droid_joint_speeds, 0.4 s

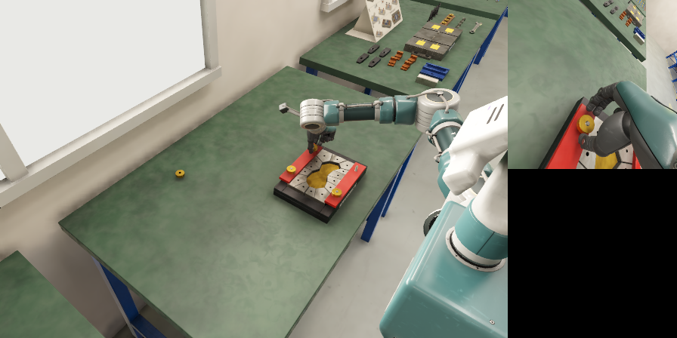R joints 87 65 -99 93 54 -95 116, 532 -441 917, -1 -1 -100, 9 -100 1, 38, tips 15 20 125, 24 73 125, 7 73 125, -10 40 67, -21 39 59. Torso joints 690. Base. Camera 131 436 1696, 43 -58 -69, -79 -62 2

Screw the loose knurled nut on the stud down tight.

[-0.03, 0.43, 0.01, 0.38, -0.25, 0.85, -1.14, 0.61, 0.000, 0.000, 0.000, 0.000, 0.000, 0.000, 0.000, 0.000, 0.000, 0.000, 0.000, 0.000, 0.000, 0.000, 0.000, 0.000, 0.000, 0.000, 0.000]
